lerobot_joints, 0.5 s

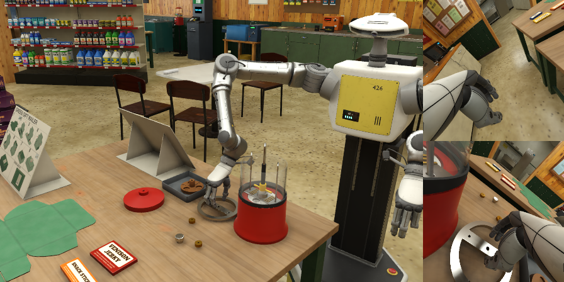R joints 83 69 -116 103 -143 38 -83, 593 -360 41, 0 0 -100, 99 -14 0, 43, tips 14 21 134, 25 81 136, 7 81 135, -11 43 71. L joints 82 76 -100 131 39 -64 100, 600 275 204, 0 0 -100, -99 -17 0, 30, tips 15 -27 134, 25 -73 135, 7 -74 135, -11 -44 71. Torso joints 680. Base. Camera 1569 411 794, -72 -59 -37, -64 77 0
{"right_j1.pos": 83.5, "right_j2.pos": 69.3, "right_j3.pos": -116.1, "right_j4.pos": 103.3, "right_j5.pos": -143.4, "right_j6.pos": 37.6, "right_j7.pos": -83.0, "right_grip.pos": 42, "right_thumb_x.pos": 13.7, "right_thumb_y.pos": 21.0, "right_thumb_z.pos": 133.9, "right_index_x.pos": 25.2, "right_index_y.pos": 80.6, "right_index_z.pos": 135.8, "right_middle_x.pos": 6.8, "right_middle_y.pos": 80.5, "right_middle_z.pos": 135.1, "right_ring_x.pos": -10.8, "right_ring_y.pos": 43.3, "right_ring_z.pos": 71.4, "left_j1.pos": 82.1, "left_j2.pos": 76.4, "left_j3.pos": -100.5, "left_j4.pos": 130.7, "left_j5.pos": 39.2, "left_j6.pos": -64.0, "left_j7.pos": 100.4, "left_grip.pos": 29, "left_thumb_x.pos": 14.7, "left_thumb_y.pos": -27.3, "left_thumb_z.pos": 134.5, "left_index_x.pos": 25.3, "left_index_y.pos": -73.2, "left_index_z.pos": 135.2, "left_middle_x.pos": 6.7, "left_middle_y.pos": -73.9, "left_middle_z.pos": 135.4, "left_ring_x.pos": -10.8, "left_ring_y.pos": -43.8, "left_ring_z.pos": 71.3, "t1.pos": 680.3, "forward.pos": 0.0, "left.pos": 0.0, "turn_left.pos": 0.0}

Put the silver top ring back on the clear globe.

{"right_j1.pos": 80.1, "right_j2.pos": 67.5, "right_j3.pos": -114.6, "right_j4.pos": 101.4, "right_j5.pos": -146.6, "right_j6.pos": 37.7, "right_j7.pos": -80.9, "right_grip.pos": 42, "right_thumb_x.pos": 13.5, "right_thumb_y.pos": 20.5, "right_thumb_z.pos": 134.0, "right_index_x.pos": 25.2, "right_index_y.pos": 79.9, "right_index_z.pos": 135.3, "right_middle_x.pos": 6.7, "right_middle_y.pos": 80.0, "right_middle_z.pos": 135.4, "right_ring_x.pos": -10.6, "right_ring_y.pos": 43.5, "right_ring_z.pos": 71.2, "left_j1.pos": 82.1, "left_j2.pos": 76.4, "left_j3.pos": -100.5, "left_j4.pos": 130.8, "left_j5.pos": 39.2, "left_j6.pos": -64.0, "left_j7.pos": 100.4, "left_grip.pos": 29, "left_thumb_x.pos": 14.6, "left_thumb_y.pos": -26.6, "left_thumb_z.pos": 133.8, "left_index_x.pos": 25.8, "left_index_y.pos": -72.4, "left_index_z.pos": 135.2, "left_middle_x.pos": 6.7, "left_middle_y.pos": -73.7, "left_middle_z.pos": 135.3, "left_ring_x.pos": -10.8, "left_ring_y.pos": -43.7, "left_ring_z.pos": 71.4, "t1.pos": 680.3, "forward.pos": 0.0, "left.pos": 0.0, "turn_left.pos": 0.0}
